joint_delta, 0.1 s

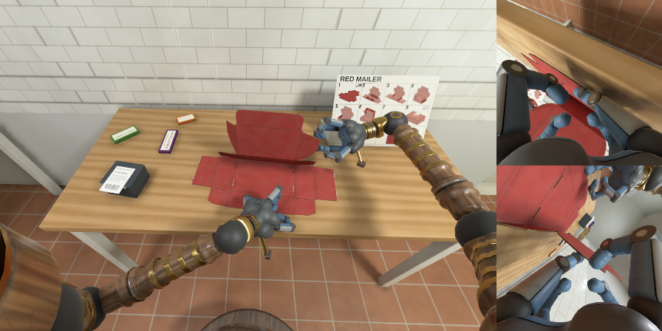R joints 41 60 -73 64 130 -88 -83, 735 -118 154, -27 92 -28, 2 30 95, 14, tips 0 1 178, 35 0 132, 0 34 132, -34 0 132. L joints 84 30 -132 135 -6 -67 35, 538 -9 14, 71 -37 -60, -53 27 -80, 13, tips 0 -2 177, 34 0 132, 0 -34 132, -35 0 132. Torso joints 267. Base. Camera 111 12 729, 64 11 -76, 17 -99 0

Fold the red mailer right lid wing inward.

R502499499505498500500499t500500500i500500500m500500500r500500500 L499500500493503500499531t500531512i500500500m500500500r500500500 B500500500
